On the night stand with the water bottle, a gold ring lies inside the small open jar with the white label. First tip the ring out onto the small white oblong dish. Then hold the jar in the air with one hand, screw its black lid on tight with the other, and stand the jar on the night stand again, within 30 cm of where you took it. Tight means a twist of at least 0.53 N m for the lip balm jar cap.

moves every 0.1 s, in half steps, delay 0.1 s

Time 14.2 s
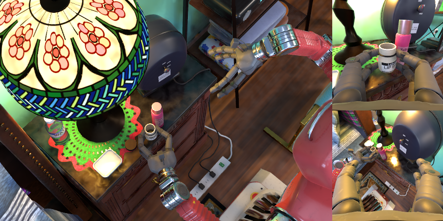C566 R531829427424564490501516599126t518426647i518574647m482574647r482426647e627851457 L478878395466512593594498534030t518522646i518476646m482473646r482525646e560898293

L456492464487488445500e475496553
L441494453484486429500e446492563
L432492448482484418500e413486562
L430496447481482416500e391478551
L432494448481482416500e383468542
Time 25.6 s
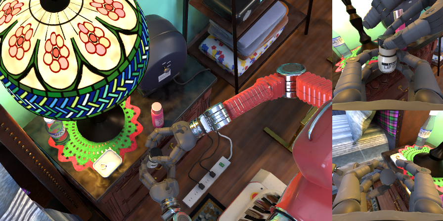C566 R482865373416541465462500592036t518474646i518526646m482527647r482474646e598863437 L480881371466512593592527529030t519522646i518476646m482473646r482525646e571897282

R497508497500500500500 Li499542477m499544477r499458478
R499504498 Li499542477m499544477r499458478
Li499542477m499544477r499458478
Li499542477m499544477r499458478
Rm500493499 Li499542477m499544477r499458478
Rt500498500i500502500m500496499r500504499 Li499542477m499544477r498458478
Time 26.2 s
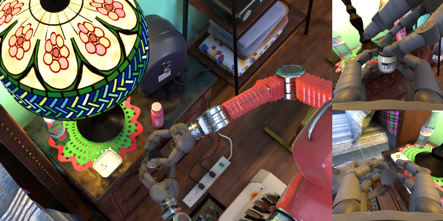C566 R481867373416541465461500592036t518474646i518526646m482527647r482473647e598864436 L480881371466512593592527529030t519522646i518476646m482473646r482525646e571897282

Rt500494500i500506500m500500499r500500499 Li499542477m499544477r498458478
Rt500494500i500507500m500502499r500497499 Li499542477m499544477r498458478
Rm500503499r500497499 Li499542477m499544477r498458478
Rt500498500m500504500r500496500 Li499542477m498544477r498458478
Rm500504501r500496501 Li499542477m498544477r498458478
Rm500503501 Li499542477m498544477r498458478
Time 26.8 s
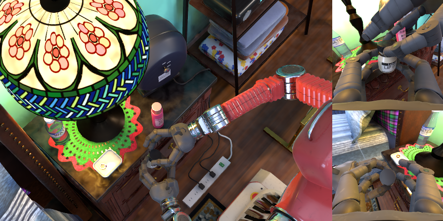C566 R481867373416541465461500592049t518468646i518533646m482530646r482470646e598864436 L480880371467512593592527529030t519522646i518476646m482473646r482525646e571897282

Li498542477m498544477r498458478
Rm500501500 Li498542477m498544477r498458478
R502492499 Li498542477m498544477r498458478
R503488500 Li498542477m498544477r498458478
R506480500502500496500 Li498542477m498544477r498458478
R507476502505500490500 Li498542477m498544477r498458478
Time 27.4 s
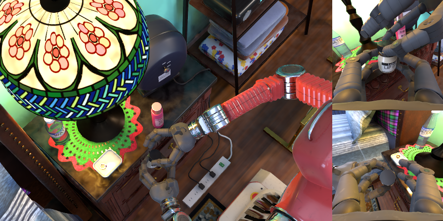C566 R481866373416541465461500592050t518467646i518533646m482533647r482467647e597863436 L480881371467512593592527529030t519522646i518476646m482473646r482525646e571897282

R506478500516496479500 Li498542477m498544477r498458478
R504486502532488470500 Li498542477m498544477r498458478
R503490500556468470500 Li498542477m498544477r498458478
R504492499577446476500 Li498542477m498544477r498458478
R503496500584428478500 Li498542477m498544477r498458478
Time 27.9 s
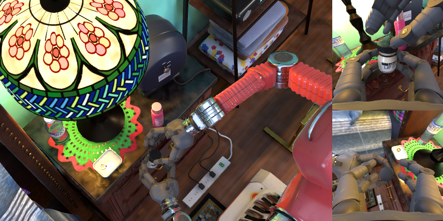C566 R483863374431566470447483583050t518467646i518533646m482533647r482467647e587848440 L480881371466512593592527529030t519522646i518476646m482473646r482525646e571897282

R502500499581418478500 Li498542477m498544477r498458478
R499502498571414476500 Li498542477m498544477r498458478
R497506497563414475500 Lt500471486i498542477m498544477r498458478
R497506497554410480500 Li498542477m498544477r498458478
R497506497546406486500e462454456 Li498542477m498544477r498458478
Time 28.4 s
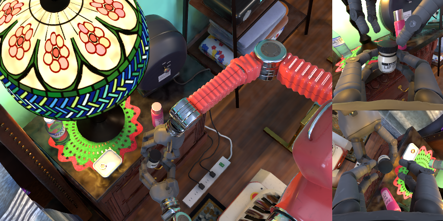C566 R483865374465592484406465506050t518467646i518533646m482533647r482467647e571822434 L480881371466512593592527529030t519522646i518476646m482473646r482525646e571897282

R500502500540402497500 Li498542477m498544477r498458478
R500498500535396507500 Li498542477m498544477r498458478
R502498499530394511500 Li498542477m498544477r498458478
R502498499528396511500e499488498 Li498542477m498544477r498458478
R502498499528394511500 Li498542477m498544477r498458478
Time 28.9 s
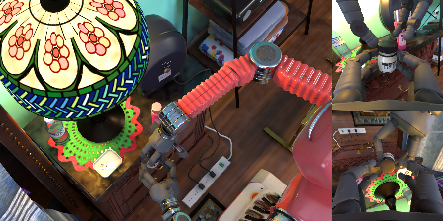C566 R483866374475596489441476423050t518467646i518533646m482533647r482467647e565815428 L480881372466512593592527529030t519522646i518476646m482473646r482525646e571897282

R502496499527394513500 Li498542477m498544477r498458478
R502496499527394513500 Li498542477m498544477r498458478
R500496500527396513500e500488500 Li498542477m498544477r498458478
R500498500529394512500 Li498542477m498544477r498458478
R502498499529394512500 Li498542477m498544477r498458478
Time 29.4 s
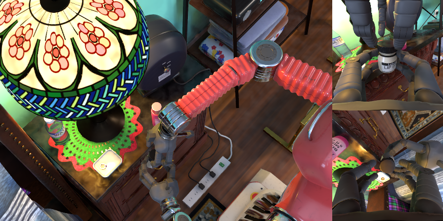C566 R483866374475596489540500408050t518467646i518533646m482533647r482467647e565811428 L480880371466512593592527529030t519522646i518476646m482473646r482525646e571897282

R502502499528394511500 Li498542477m498544477r498458478
R499504498526396512500e499494498 Li498542477m498544477r498458478
R499506498527396513500 Li498542477m498544477r498458478
R497508497527394513500 Li498542477m498544477r498458478
R497510497526404512500 Li498542477m498544477r498458478
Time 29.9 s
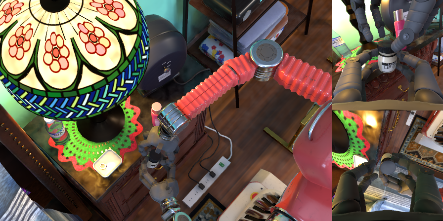C566 R483868374475596489593521470050t518467646i518533646m482533647r482467647e565811427 L480880371466512593592527529030t519522646i518476646m482473646r482525646e571897282

R499510498521422509500 Li498542477m498544477r498458478
R500506497514448507500 Li498542477m498544477r498458478
Li498542476m498544477r498458478
R502498499503494500500 Li498542476m498544477r498458478
Li498542477m498544477r498458478
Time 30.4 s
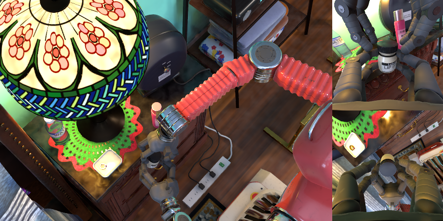C566 R482870374475596489594527520050t518467646i518533646m482533647r482467647e565812427 L480881371467512593592527529030t519522646i518476646m482473646r482525646e571897282

R500496500500500500500 Li498542477m498544477r498458478
Li498542477m498544477r498458478
Li498542476m498544477r498458478
Rt500503500i500497500m500497500r500504500 Li498542476m498544477r498458478
R502498499t500505500i500495500m500495500r500505500 Li498542476m498544476r498458478
Rm500495500r500505500 Li498542477m498544477r498458478
R500498497t500505500i500495500m500495500r500505500 Li498542477m498544477r498458478
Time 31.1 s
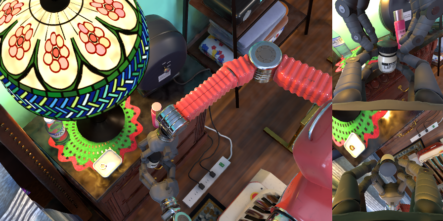C566 R482870374475596489594527520045t518470646i518531646m482530647r482470647e565812427 L480881371467512593592527529030t519522646i518476646m482473646r482525646e571897282

Rt500505500i500495500m500495500r500505500 Li498542476m498544477r498458478
Rt500505500i500495500m500495500r500505500 Li498542476m498544477r498458478
Rt500505500i500495500m500495500r500505500 Li498542476m498544476r498458478
Rt500505500i500496500m500495500r500505500 Li498542477m498544477r498458478
Rt500505500i500496500m500495500r500505500 Li498542477m498544477r498458478
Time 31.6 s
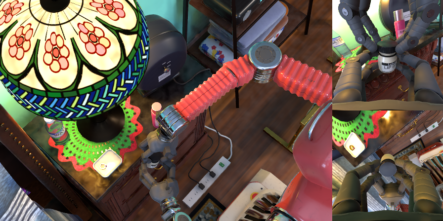C566 R482870374475596489594527520030t518477646i518524646m482523647r482477647e565812427 L480881371467512593592527529030t519522646i518476646m482473646r482525646e571897282

Rt500505500i500495500m500495500r500505500 Li498542476m498544477r498458478
R502498499t500499500i500501500m500500499r500505500 Li498542476m498544476r498458478
R502500499t500506498i500491497m500490497r500509497 Li498542476m498544476r498458478
R500502500t500518492i500474489m500473488r500525488 Li498542477m498544477r498458478
R500502500498504501500t500527487i500462480m500462480r500536479 Li498542477m498544477r498458478
R499502498494522500500t500521490i500471486m500470485r500530485e501498502 Li498542476m498544477r498458478
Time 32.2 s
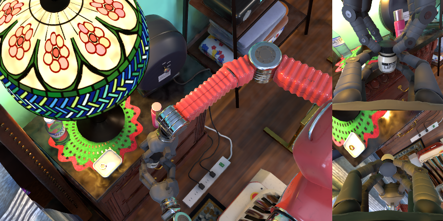C566 R482870373475596489594527520021t519482646i518519646m482518646r482483646e565812426 L480881371467512593592527529030t519522646i518476646m482473646r482525646e571897282

R500500500486552493500r500529486 Li498542476m498544477r498458478
R500498500478580490500t498521490i500469485m500470485r500530485 Li498542476m498544477r498458478
R502500499474600488500t498524488i500465482m500467482r500534481 Li498542476m498544477r498458478
R502500499474606488500t498526486i500462478m500463478r500537477e500504500 Li498542476m498544477r498458478
R500498497471610488500t498528485i500461477m500462477r500539476 Li498542477m498544477r498458478
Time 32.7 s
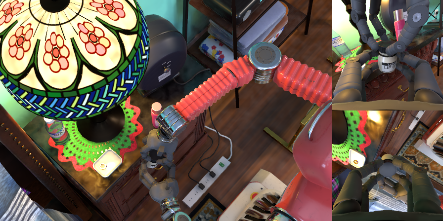C566 R482871374475596489593521469018t520484645i518518645m482516645r482484645e565813427 L480881372467512593592527529029t519522646i518476646m482473646r482525646e571897282

R500498497471610488500 Li498542477m498544477r498458478
R502498499471608488500t498525487i500464481m500465480r500535480 Li498542476m498544477r498458478
R502500499470610486500t498520490i500470486m500471485r500529485e500508500 Li498542476m498544477r498458478
R502500499471608488500t498523488i501466482m501467482r501533481 Li498542477m498544477r498458478
R502498499471610488500t498526486i501463479m501464478r501537478 Li498542477m498544477r498458478
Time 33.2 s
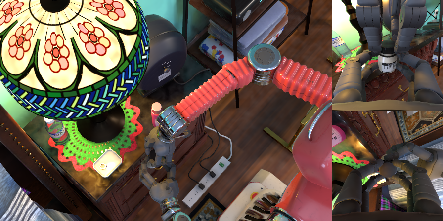C566 R482871373475596489527496404018t520484645i518518645m482516645r482484645e565815427 L480881371467512593592527529029t519522646i518477646m482473646r482525646e571897282

R500498497471608488500t498528485i501461477m501462477r501538476 Li498542477m498544477r498458478
R500500497471606488500i501461477m501462477r501538476e500510497 Li498542477m498544477r498458478
R500500497471608488500i501461477m501462477r501538476 Li499542476m498544477r498458478
R500500497471608488500m501462477r501538477 Li498542476m498544477r498458478
R500500497471610488500 Li498542476m498544477r498458478
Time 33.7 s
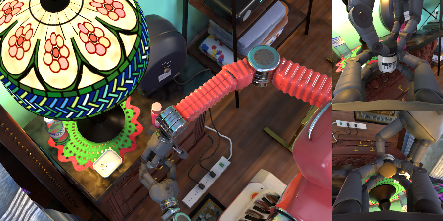C566 R482871374475596489437475427018t520484645i518518645m482516645r482485645e565817426 L480881371467512594592527529030t519522646i518476646m482473646r482525646e571897282

R500500497471608488500e502512499 Li498542476m498544476r498458478
R500498497471608488500 Li498542476m498544476r498458478
R500498497471610488500 Li498542476m498544477r498458478
R500498497471608488500 Li498542476m498544477r498458478
R500500497471608488500e502516499 Li498542476m498544477r498458478
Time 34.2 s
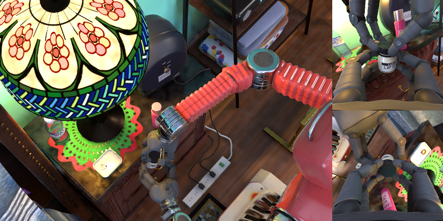C566 R482872373475596489404477518018t520484645i518518645m482516645r482485645e565821425 L480881371466512593592527529029t519522646i518476646m482473646r482525646e571897282

R500498497472608489500 Li498542477m498544477r498458479
R500498497472604489500 Li498542476m498544477r498458478
R500498497475592490500 Li498542476m498544477r498458478
R499498498478580493500i501461477m501462477r501537478 Li498543476m498544477r498458478
R499498498482566494500i501461477m501462477r501536478e500508497 Li498543476m498544477r498459479
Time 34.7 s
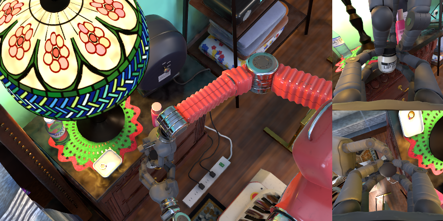C566 R482872373475596489455499589018t520484645i518519645m482516645r482486645e565826424 L480881371467512594592527529030t519521646i518476646m482473646r482524646e570897282

R499498498486554496500i501461477m501462477r501535479 Lt500473487i498544475m498545476r498460480
R500498500489542496500i501460476m501462477r501535478 Lt500474488i498544475m498546475r498461482
R500500500493530498500i501461477m501461477r501535479 Li498544474m498546475r498461482
Ri501461477m501461477r501535479 Li498544474m498546475r498461482
R500498500499508498500i501461477m501461477r501535479 Li498544474m498546475r498461482
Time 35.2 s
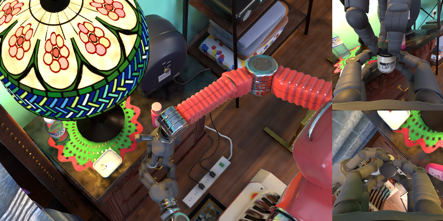C566 R482872373475596489494510599018t519484645i518518645m482517645r482486645e565828424 L480881372469513594592527527030t519520645i518475647m482471647r482523645e569897281

Ri502461477m502461477r502535479 Li498544474m498546474r498461482
Ri502461477m502461477r502535479 Li498544474m498546474r498462482
Rt499515494i501479491m501478491r501520492 Li498544474m498546474r498462482
Rt499500500i500499500m500499500r500501500 Li498544474m498546474r498462482
Rt500499500i500501500m500500501r500500499 Li498545474m498546475r498462483
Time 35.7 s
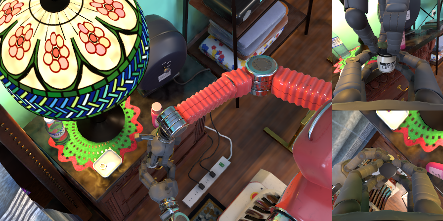C566 R482872373475596489495510599019t519483646i518518646m482517646r482486645e565828424 L480881372469513594592527527029t519520645i518475647m482471647r482523645e569897281

Rm500499500r500500499 Li498545473m498546474r498462482
Rt500501499i500500499m500499499r500499499 Lt500474489i498545474m498547474r498461483
Rt500501499m500500499r500499500 Li498545473m498548473r498461482
Rt500497499i500505500m500504499r500495500 Li498545473m498547473r498461482
Rt500491500i500511501m500509500r500487501 Li498545473m498547473r498460481
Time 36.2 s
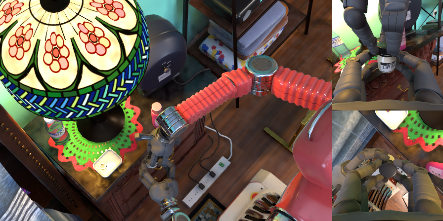C566 R482872373475596489496510599023t519480646i518520645m482520646r482484645e565828424 L480881371468513594592527528030t519521645i518475647m482472647r482524645e570897282

Rt500486500i500516501m500514500r500481501 Lt500473488i498544474m498546474r498460481
Rt499487501i500515501m500513501r500479501 Lt500471486i498542475m498544476r498458479
Ri500508501r500489501 Li498541476m498543477r498457478
Ri500502501r500497501 Li498541476m498543477r498457478
Ri500499500r500502500 Li498541476m498543477r498457478
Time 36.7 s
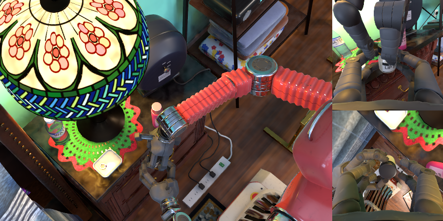C566 R482872373475596489497511599056t518465646i518537647m482535646r482462646e565828424 L480880371467512593592527529029t519523646i518477645m482474645r482526647e571897282

Li498541477m498543477r498457478
R502496499 Li498541477m498543477r498457478
R502492499 Li498541477m498543477r498457478
R506482500 Li498541477m498543477r498457478
R511470504500500503500 Li498541477m498543477r498457478
R528464511497500508500 Li498541477m498543477r498457478
R549468521493500519500 Li498541477m498543477r498457478
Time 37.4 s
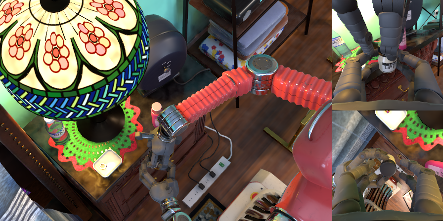C566 R483869374474596489497511599056t518464646i518536647m482536647r482464646e565827425 L480881371467512593592527529029t519522646i518477645m482474645r482526647e571897282

R570478529488500529500 L500498506500500497500i498541477m498543477r498457478
R584486536484500537500e609550602 L497498518503502492500i498541477m498543477r498457478
R592494537483500541500e629558595 L493500535507502484500i498541477m498543477r498457478
R596498538481500543500e648566584 L486502557513502473500i499541477m498543477r498457478
R592496534481500540500e648564562 L480506572514502467500i499541477m498543477r498457478
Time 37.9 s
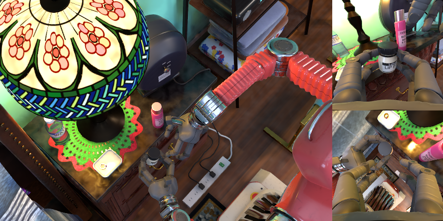C566 R499864381450584480494520598056t518464646i518536647m482536647r482464646e587836446 L479881375468512594593521529029t519522646i518477645m482474645r482526647e569898285

R573498527485500531500e623550542 L479514576511502472500i499541477m498543477r498457478e466504553
R544498515491498521500e582530522 L482518565507500484500i499541477m499543477r498457478e463502524
R520498504496498511500e539512509 L485522550i499541477m499543478r498457478e471500512
L489522536i499541477m499543478r498457478
R502498499 L494518521500500500500i499541477m499543478r498457478
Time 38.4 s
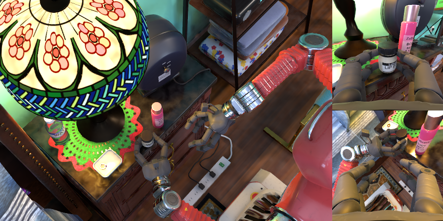C566 R514863387431567471487528595056t518464646i518536647m482536647r482464646e613846456 L475885392471510595596500529029t519522646i518477645m482474645r482526647e561898296

L499514508i499541477m499543478r498457478
L500508500i499541477m499543478r499457478
Li499541477m499543478r499457478
Li499541477m499543478r499457478
L500500500i499541477m499543478r499456478
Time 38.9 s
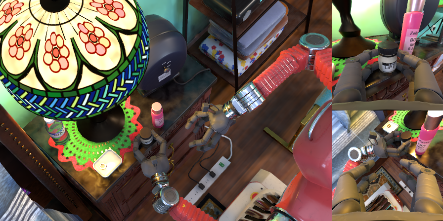C566 R514864387431567471487528595056t518464646i518536647m482536647r482464646e614846456 L474889395471510595596500529029t519522646i518477645m482474646r482526647e560898297

Li499541478m499543478r499456478
Li499541478m499543478r499456478
Lt500480492i499529488m499530488r499469488
Lt500495498i500507498m500508498r500492498
Lt500501500i500500501m500500501r500500501
Li500499500m500499500r500500499
Lr500499500
Lt500500499i500499499m500499499r500499499
Lt500503500i500497500m500496500r500502500
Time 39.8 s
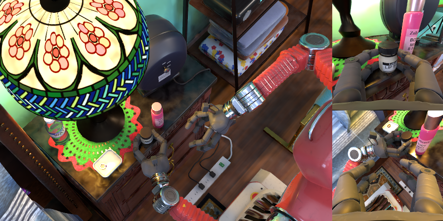C566 R514863387431567471487528595056t518464646i518536647m482536647r482464646e614846456 L474889395471510595596501529034t519525647i518475646m482473646r482529647e560898297

Lt500508499i500492500m500491500r500506499
Lt499511500i500490501m500486501r500509499
Lt499507500m500484501
Lm500484501r500503500
Lm500486500
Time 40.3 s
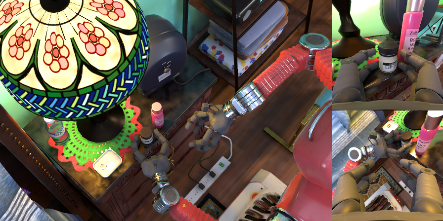C566 R514863387431567471487528595056t518464646i518536647m482536647r482464646e614846456 L474889395471510595596500529054t518536646i518466646m482466646r482537646e560898297

Lm500488500
Lr500499500
hold
Lm500494500
L499500496
L500498494m500495501
L501496489m500496501
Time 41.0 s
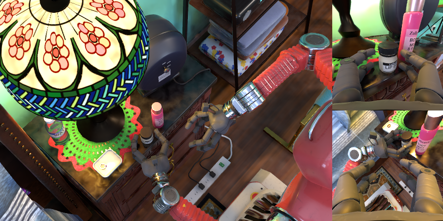C566 R514863387431567471487528595056t518464646i518536647m482536647r482464646e614846456 L474889395471510595596500529055t518536646i518465646m482458646r482537646e560898297

L505494478
L510490465499500498500m500499500
L515484453496500498500m500502500
L519474442492500497500m500505499e519500467
L522462431485500495500m500507499e515500466
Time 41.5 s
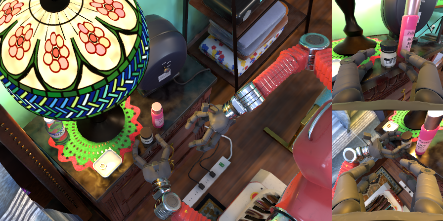C566 R514864387431567471487528595056t518464646i518536647m482536647r482464646e614846456 L476887389471511595596500529055t518536646i518465646m482455647r482536646e562898292

L524452421476500494500m500506499e503500461
L525448415472500492500m500505500e488498455
L524450421472500492500e476498457
L519460439479500494500e474498467
L511474461486500496500
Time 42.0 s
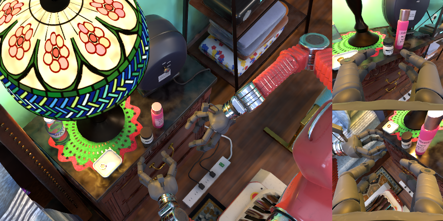C566 R514863387431567471487528595056t518464646i518536647m482536647r482464646e614846456 L482877369472531591596500529055t518536646i518465646m482464646r482536646e562898282

L506486482
hold
hold
hold
hold
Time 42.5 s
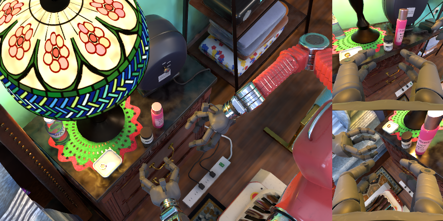C566 R514864387431567471487528595056t518464646i518536647m482536647r482464646e614847456 L483874364473537589596500529055t518536646i518465646m482464646r482536646e559898279

hold
hold
hold
hold
hold
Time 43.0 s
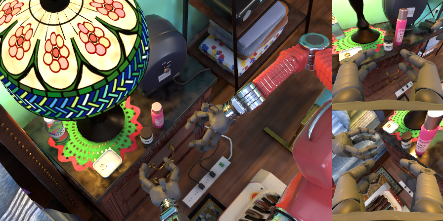C566 R514864387431567471487528595056t518464646i518536647m482536647r482464646e614847456 L483874364473537589596500529055t518536646i518465646m482464646r482536646e559898279

done
